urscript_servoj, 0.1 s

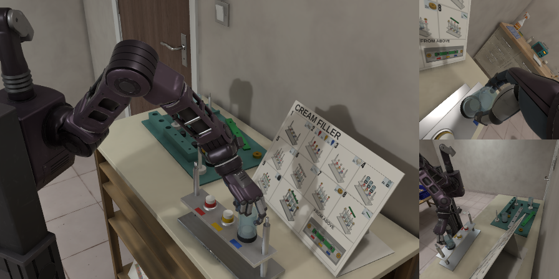R joints 17 143 -71 123 -106 44 -58, 132 -572 161, 0 1 -100, -30 -95 -1, 47, tips 12 9 105, 20 69 106, 5 69 106, -9 34 52, -19 33 47. Torso joints 654. Base. Camera -636 -857 862, 76 38 -52, 44 -90 -1
servoj([0.2882, 2.4969, -1.2449, 2.1501, -1.8562, 0.7642, -1.0078])
rq_move(106)
set_thumb([0.012, 0.009, 0.105])
set_index([0.020, 0.069, 0.106])
set_middle([0.005, 0.069, 0.106])
set_ring([-0.009, 0.034, 0.052])
set_little([-0.019, 0.033, 0.047])
set_torso([0.654])
set_base([0.000, 0.000, 0.0000])

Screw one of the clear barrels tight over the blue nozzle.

servoj([0.4412, 2.5545, -1.4309, 2.1657, -2.1557, 0.4156, -1.3515])
rq_move(107)
set_thumb([0.013, 0.010, 0.105])
set_index([0.020, 0.070, 0.106])
set_ring([-0.009, 0.034, 0.054])
set_little([-0.018, 0.033, 0.049])
set_base([0.000, 0.000, -0.0002])
